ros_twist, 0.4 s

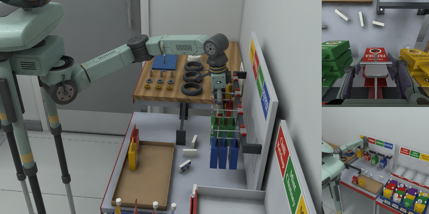R 850 34 217, 14 1 -99, -1 100 1, 63. Base. Camera 767 -1146 918, -11 85 -52, 99 12 0

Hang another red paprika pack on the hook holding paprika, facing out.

twist: {linear: {x: 0.001, y: 0.000, z: -0.001}, angular: {x: 0.00, y: 0.00, z: 0.00}}
gripper: {position: 0.074}
cmd_vel: {linear: {x: 0.000, y: 0.000}, angular: {z: 0.000}}
